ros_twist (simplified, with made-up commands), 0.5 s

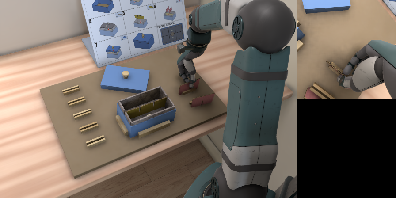R 317 -331 50, -52 30 -80, 69 -40 -60, 0, tips 17 42 122, 19 53 108, 6 43 75. Base. Camera 117 355 777, 30 -57 -76, -85 -52 6

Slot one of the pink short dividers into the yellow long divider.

twist: {linear: {x: 0.001, y: 0.000, z: 0.020}, angular: {x: 0.00, y: 0.00, z: 0.00}}
gripper: {position: 0.000}
thumb: {thumb_x: 0.000, thumb_y: 0.000, thumb_z: 0.000}
index: {index_x: 0.000, index_y: 0.000, index_z: 0.000}
middle: {middle_x: 0.000, middle_y: 0.000, middle_z: 0.000}
cmd_vel: {linear: {x: 0.000, y: 0.000}, angular: {z: 0.000}}
